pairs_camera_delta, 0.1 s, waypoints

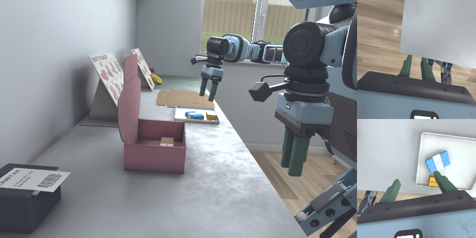R 118 -98 1191, -20 95 24, -30 -29 91, 88. L 203 83 505, -6 96 27, -1 -27 96, 24. Base. Camera 343, 6 -96 -27

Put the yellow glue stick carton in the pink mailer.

R: position x=+22 y=-2 z=+56 rotation rx=-1.5 ry=+10.4 rz=+3.7 grip=-1 | L: position x=+0 y=+0 z=+0 rotation rx=+0.2 ry=-0.3 rz=+0.2 | base forward=+0 left=+0 turn_left=+0.0
